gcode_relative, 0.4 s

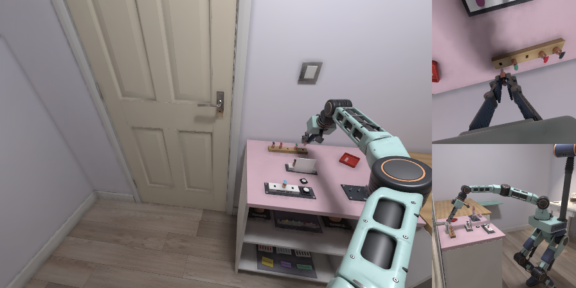R 784 -287 85, 53 -4 -85, 8 100 0, 14. Base. Camera 8 140 583, 82 5 -57, 6 -100 0

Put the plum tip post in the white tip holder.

G91 G1 X-48.2 Y37.7 Z41.0 A0.0 B0.0 C0.0 S6.9
